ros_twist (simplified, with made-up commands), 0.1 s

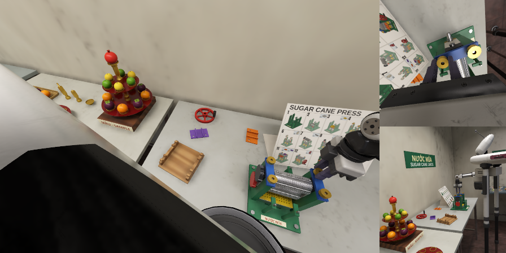R 648 -195 206, 0 0 -100, -99 -16 0, 26. Base. Head 34 49. Camera 234 45 666, 54 37 -75, 57 -82 0

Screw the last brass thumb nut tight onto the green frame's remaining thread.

twist: {linear: {x: 0.000, y: 0.000, z: 0.000}, angular: {x: 0.02, y: 0.01, z: -2.17}}
gripper: {position: 0.000}
cmd_vel: {linear: {x: 0.000, y: 0.000}, angular: {z: 0.00}}
head: {pan: 0.00, tilt: 0.00}
